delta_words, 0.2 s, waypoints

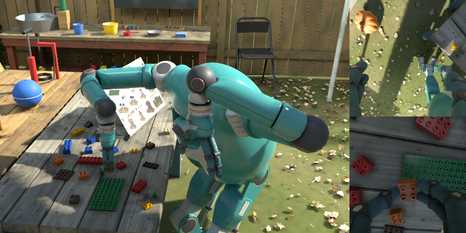R -250 811 1268, 0 100 -5, 9 -5 -99, 25, tips 0 -21 145, 12 21 146, -12 21 146. L 65 562 898, 0 100 0, -56 0 83, 126, tips 0 75 145, 12 -74 147, -12 -74 147. Base. Camera 887, 0 43 90, 100 0 0

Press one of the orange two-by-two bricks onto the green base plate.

R right 29 down 10 near 10 cw 8 close 15t500526488i500479492m500478492 L right 0 B500500500
